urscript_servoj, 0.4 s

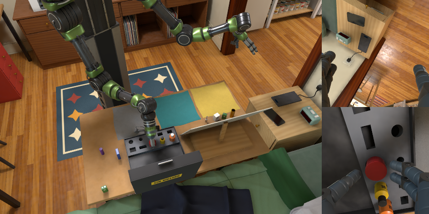R joints -13 14 88 -26 -73 -136, 613 -147 63, -1 2 -100, -86 50 2, 48, tips 0 -33 145, 12 32 147, -12 32 147. L joints 41 35 82 -30 -115 -51, 542 674 221, 35 32 -88, -94 12 -33, 126, tips 0 75 145, 12 -74 147, -12 -74 147. Torso joints 669. Base. Camera 1204 -511 1198, -51 38 -77, 63 78 -4
servoj([-0.2216, 0.2490, 1.5398, -0.4585, -1.2695, -2.3656]) # right
rq_move(158) # right
set_thumb([0.000, -0.033, 0.145]) # right
set_index([0.012, 0.032, 0.147]) # right
set_middle([-0.012, 0.032, 0.147]) # right
servoj([0.7100, 0.6151, 1.4237, -0.5271, -2.0138, -0.8837]) # left
rq_move(0) # left
set_thumb([0.000, 0.075, 0.145]) # left
set_index([0.012, -0.074, 0.147]) # left
set_middle([-0.012, -0.074, 0.147]) # left
set_torso([0.669])
set_base([0.000, 0.000, 0.0000])

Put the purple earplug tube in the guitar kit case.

servoj([-0.2123, 0.2569, 1.6593, -0.4400, -1.3813, -2.4309]) # right
rq_move(157) # right
set_index([0.012, 0.032, 0.146]) # right
servoj([0.6475, 0.5932, 1.4352, -0.5291, -1.9561, -0.9943]) # left
